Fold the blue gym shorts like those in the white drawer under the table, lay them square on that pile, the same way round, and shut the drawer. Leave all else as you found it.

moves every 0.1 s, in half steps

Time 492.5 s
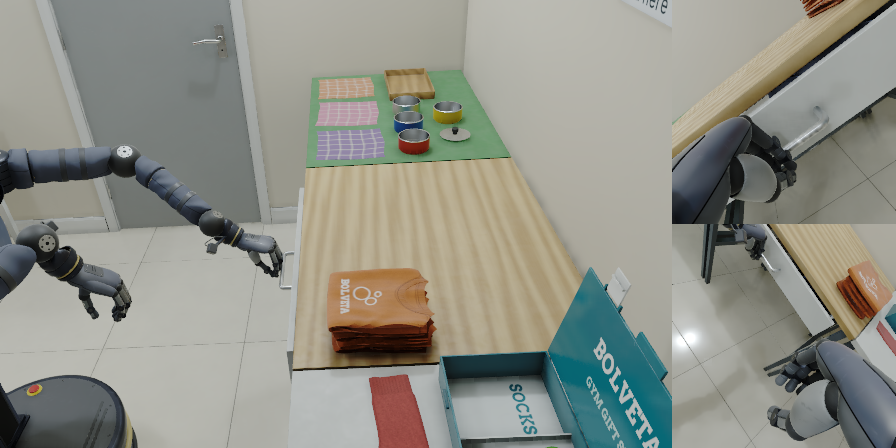C533 R363703482484598493590518539024t515527624i521567626m504567625r488568621l472570609e309662406 L440754574532594490406533508000t515458624i521447626m504455623r488452620l472447609e339682617

L510500503
Lt500497498
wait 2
L510500503
L514500503t500496499
L516500504
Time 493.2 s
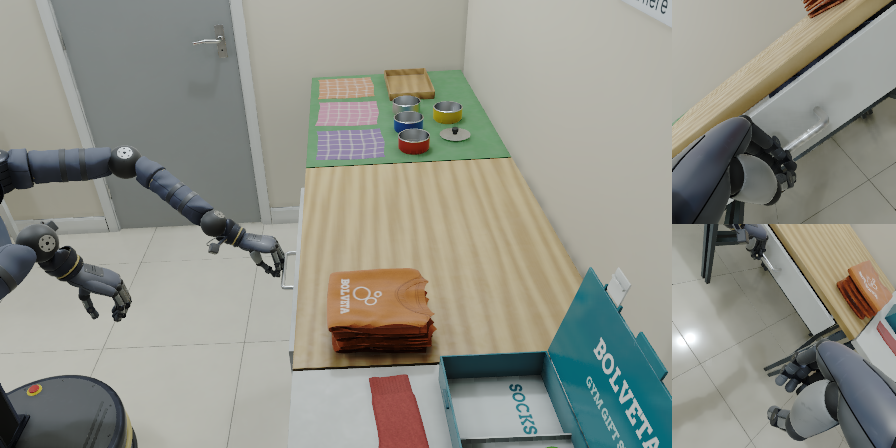C533 R363703482484598493590518539024t515527624i521567626m504567625r488568621l472570609e309662406 L441754574532594490406533508000t516458623i521447626m504455623r488453620l472447609e339682615

L516502504
L516502504
L516502504
L516502504
L516500504
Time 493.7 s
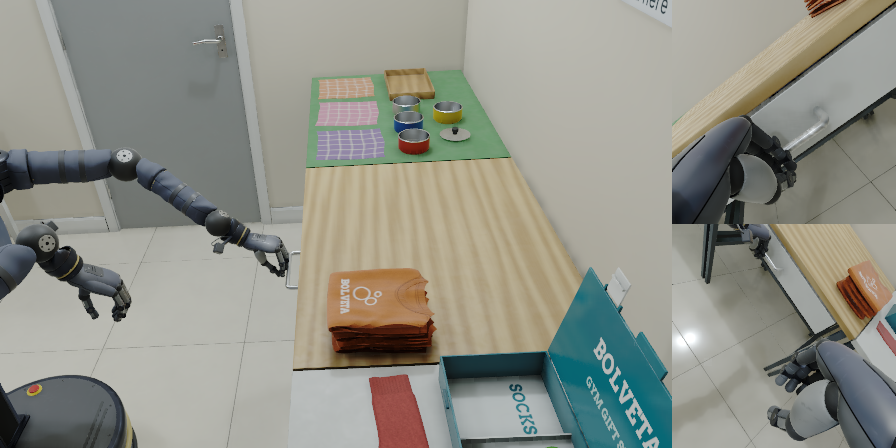C533 R363703482484598493590518539024t515527624i521567626m504567625r488568621l472570609e309662406 L444754574532594490406533508000t516458623i521447626m504455623r488453620l472447609e341682611

L516500504
L516500504
L514500503
L514502503e505502482
L516502504e505502482
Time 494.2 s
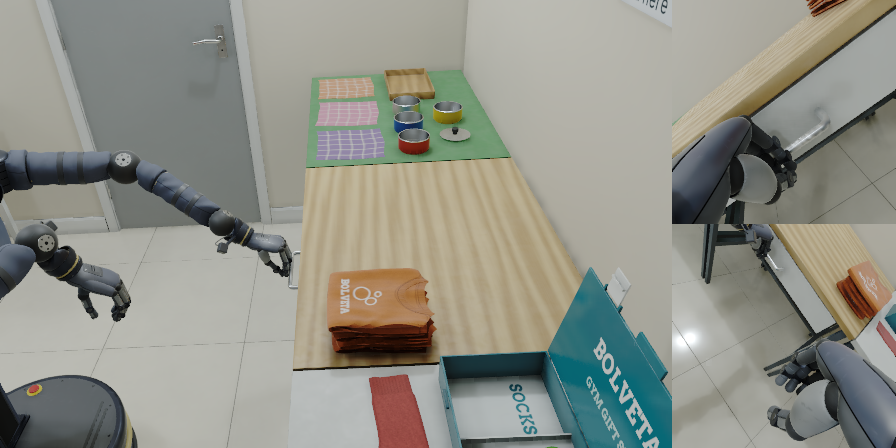C533 R362703482484598493590518539024t515527624i521567626m504567625r488568621l472570609e309662406 L447754574532594490406533507000t516458624i521447626m505459621r489457618l472447609e342682607

L499502502e502496505
Le498492513
hold
L502506501t500497499
hold
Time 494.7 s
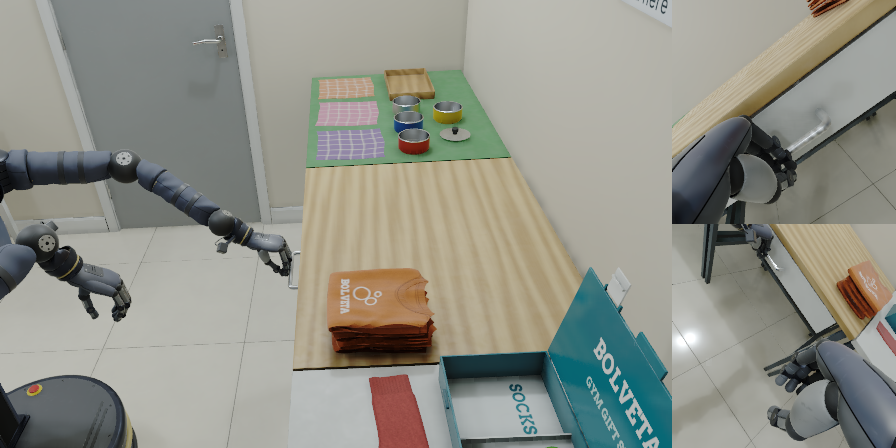C533 R362703482484598493590518539024t515527624i521567626m504567625r488568621l472570609e309662406 L446754574533594490406533507000t516458623i521447626m504458621r489455619l472447609e342682608

hold
Rt500492500i500507500m500508500r500507500l500507500 L486502502500502504500t500498499m498491504r499494502l500499500
Rt500484500i500516500m500515500r500512500l500515500 L466500501501502507500t499502500i500500499m498489504r499495501l500497500
Rt500477500i500522500m500517501r500518501l500519499 L445492501502502510500t499514501i500489501m499485503r500488501l500491500
Rt501475500i500525500m500520501r500524500l500520496 L430482500501502512500t500508500i500496500m500492500r500492501l500494500
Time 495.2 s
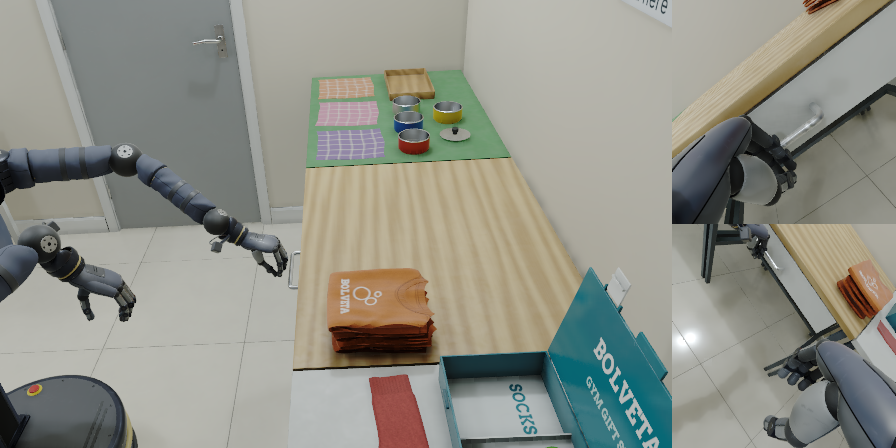C533 R363703482483598493590518539054t514512625i521582626m504580626r487580622l472585610e309662406 L440754574528595491405529508002t515462624i521444625m502445626r488447621l472443609e340678615

Rt501479499i500521499m500523500r500522500l501517494 L429476502499502511500t500512500i500490500m501488500r500490500l500489500
Rt500484498m500520499r500516499l501512495 L432478501500502513500t500504500i500498499m501496500r500495500l500495500
Ri500507498r500509499 L436474503500504513500t500510500i500489500m501489500r500491500l500489500
Ri500503499r500506500l499504498 L438466502500504513500t500504500i500495500m500496500l500495500
Rr500503500 L439460505500502513500t500511500i499489500m500489500r500487500l501489500
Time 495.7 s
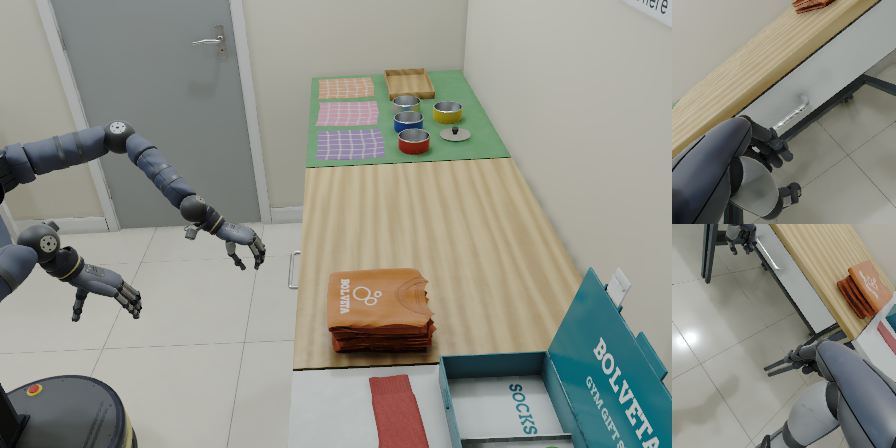C533 R363703482483598493590518539096t515488623i521605624m504606626r487606622l472603603e309662406 L421746575518598490402519510028t515475624i522432625m504432625r488433621l472430609e334667629

L441456506500502513500t500504501i499496500m500497500r500494500l501496500
L444452505498502513500t500510501i500490500m501490500r500489500l500490500e471458535
L445446506498502513500t500502501i500497500m501497500r500497500l500497500e469462534
L447440507500502513500t500509500i500490500m500490500r500490500l500490500e467470535
L452440507500502513500t500502500i500498500m500498500r500498500l500496500e468476531
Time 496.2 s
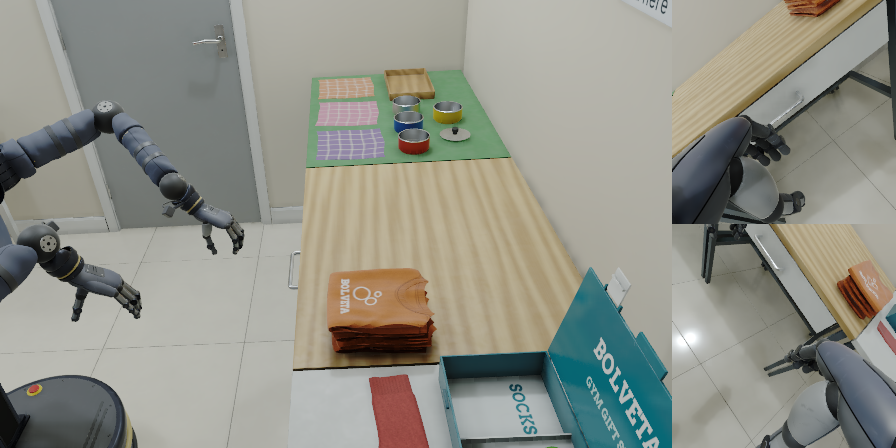C533 R363703482483598493590518539096t515488623i521606624m504606625r487607622l472605602e309662406 L406732577507599489401508512048t515485625i521422626m504421626r488421622l472419610e325656638

L462450503499502511500t500509500i500491500m500491500r500491500l500492499
L476464503501502507500t500515500i500485500m500485500r500485500l500490497
L488480501t500520500i500479500m500478500r500479500l500485495
Lt500519498i500485499m500482499r500482500l500488495
Li500492498l500491495
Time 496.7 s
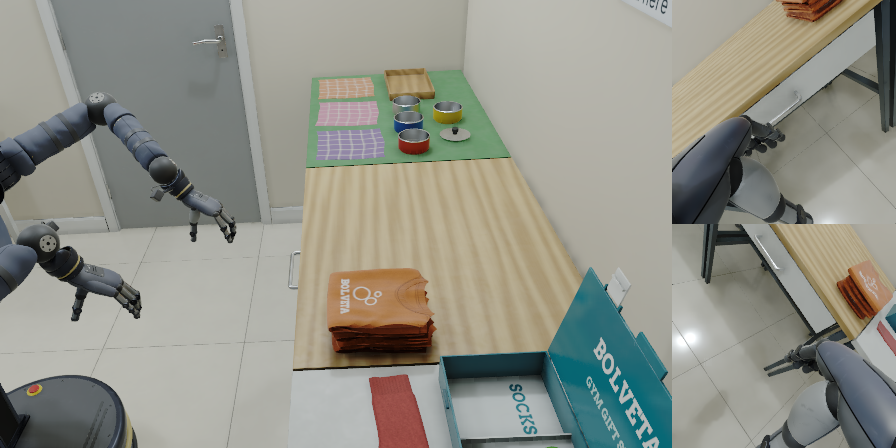C533 R363703482483598493590518539096t515488623i521606624m504606625r487607622l472605602e309662406 L399724577501599490401503513095t515508624i521398625m504398626r487397622l472400605e321652642

Li500496499l500495497
hold
Lm500499500
hold
hold
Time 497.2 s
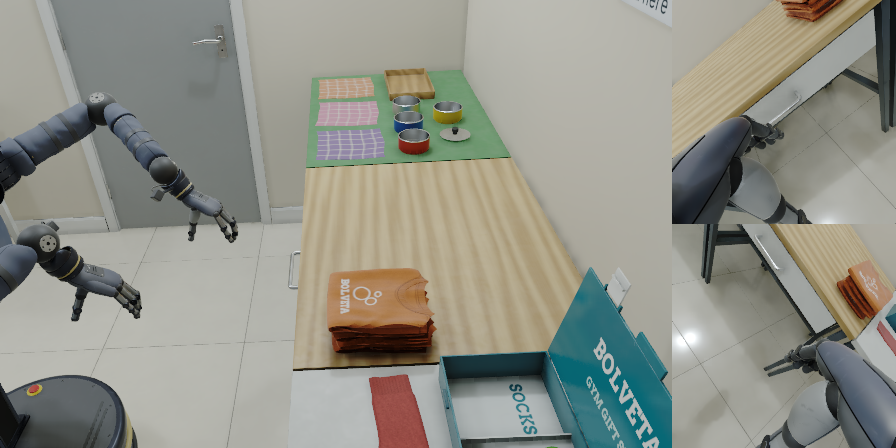C533 R363703482483598493590518539096t515488623i521606624m504606625r487607622l472605602e309662406 L399724577501599490401503513096t515512623i521396625m504394625r487393622l473398603e321652642

hold
hold
hold
hold
hold
